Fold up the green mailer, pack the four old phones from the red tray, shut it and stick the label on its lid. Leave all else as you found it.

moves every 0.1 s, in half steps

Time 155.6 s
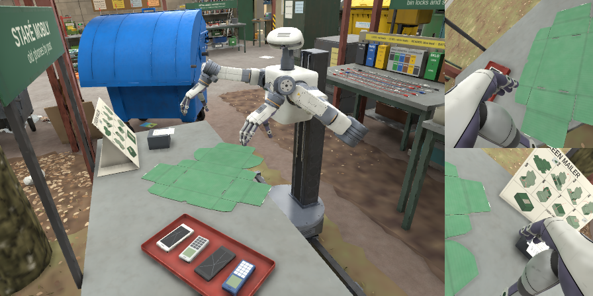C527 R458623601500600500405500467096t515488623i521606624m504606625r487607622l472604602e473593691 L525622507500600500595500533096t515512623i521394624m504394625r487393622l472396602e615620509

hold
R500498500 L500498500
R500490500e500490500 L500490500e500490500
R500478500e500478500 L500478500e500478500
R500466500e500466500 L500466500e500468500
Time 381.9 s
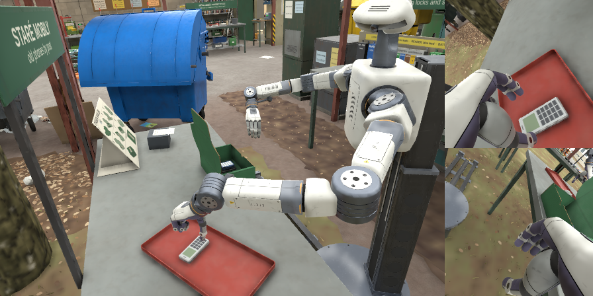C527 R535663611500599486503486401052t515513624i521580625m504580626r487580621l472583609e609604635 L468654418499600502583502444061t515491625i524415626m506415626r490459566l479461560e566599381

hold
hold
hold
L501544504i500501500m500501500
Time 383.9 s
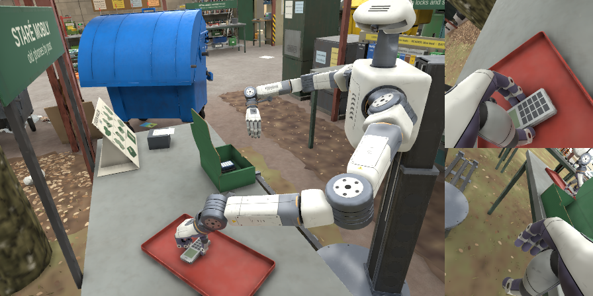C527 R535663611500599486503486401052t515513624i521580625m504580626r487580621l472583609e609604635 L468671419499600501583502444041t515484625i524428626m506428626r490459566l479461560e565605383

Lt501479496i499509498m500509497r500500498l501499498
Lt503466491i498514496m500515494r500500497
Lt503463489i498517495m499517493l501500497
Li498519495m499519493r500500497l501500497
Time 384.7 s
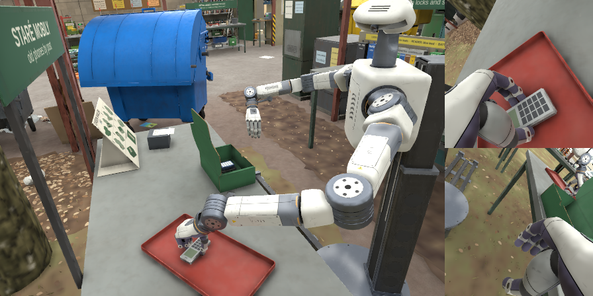C527 R535663611500599486503486401052t515513624i521580625m504580626r487580621l472583609e609604635 L468671419499600501583502444038t515482624i524429625m506429625r490460560l479461555e565605383

L500456500r500499497l500499498
L503418503
L520406517500504500500
L539418534500508500500r499499498l500499498
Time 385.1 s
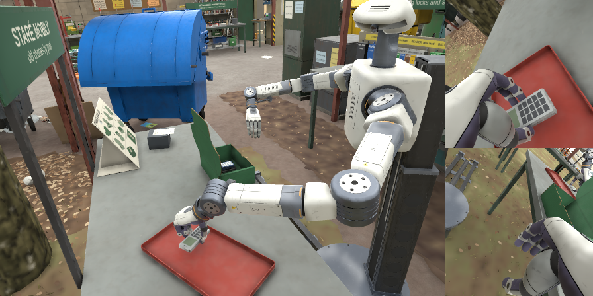C527 R535663611500599486503486401052t515513624i521580625m504580626r487580621l472583609e609604635 L470658421499600501583502444038t515482624i524429625m506429625r490459558l479460553e567600380

L558444553500512500500
L571470564500514500500e527474475
L578484570501516498500
L578484570500514500500
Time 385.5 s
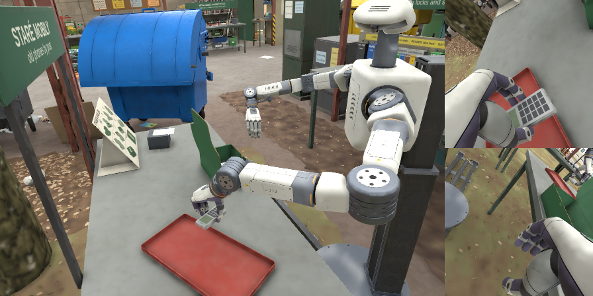C527 R535663611500599486503486401052t515513624i521580625m504580626r487580621l472583609e609604635 L484649434498600501577502436038t515482624i524429625m506429625r490458556l478459551e572595375

L579486573500514500500
L579486571501516498500
L578486570501516498500
L578486570501516498500
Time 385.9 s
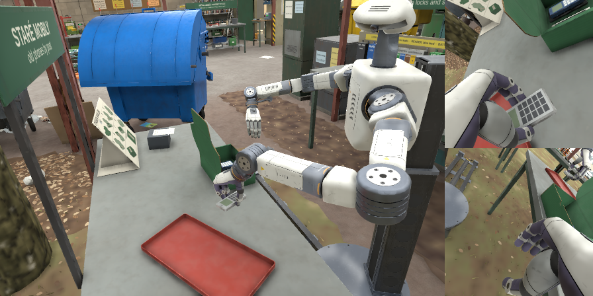C527 R535663611500599486503486401052t515513624i521580625m504580626r487580621l472583609e609604635 L498647447498600501570502429038t515482624i524429625m506429625r490458556l478459551e576593373

L578486570501516498500
L575484572500516500500
L568486580500516500500
L555488586501516498500
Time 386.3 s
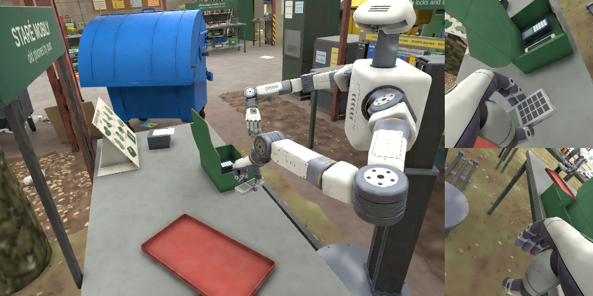C527 R535663611500599486503486401052t515513624i521580625m504580626r487580621l472583609e609604635 L514643462498600501562502421038t515482624i524429625m506429625r490458556l478459551e574595374

L529492596501514498500e438522545
L503494602501514498500e424528563
L479498600500514500500
L460504599502512501500
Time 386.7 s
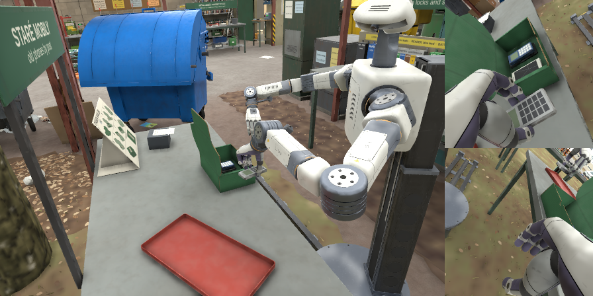C527 R535663611500599486503486401052t515513624i521580625m504580626r487580621l472583609e609604635 L518642485499600501552501414038t515482624i524429625m506429625r490458556l478459551e559601387

L452504593502510501500
L450504593500510500500
L448506590500510500500
L447506594502510501500
